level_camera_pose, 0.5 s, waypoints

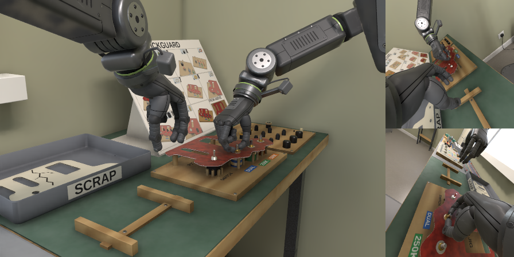R 94 242 698, 8 99 -14, -82 -2 -57, 4, tips 13 27 90, 15 50 92, 5 36 56, -8 35 50, -18 34 45. L -39 165 531, 0 100 0, -52 0 -85, 40, tips 13 -13 104, 20 -66 105, 6 -65 105, -8 -34 56, -18 -33 50. Base. Camera 273, 0 26 96, 100 -1 0
R523561425508599486418498443004t500500500i500500500m500500500r500500500l500500500 L490541383500600500448500415040t500500500i500500500m500500500r500500500l500500500 B500500500

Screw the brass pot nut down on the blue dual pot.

R524561425503599484404498472000t502506498i501494497m500501498r500501498l500500498 L490541383500600500447500415039i500501500m500499500r499500499
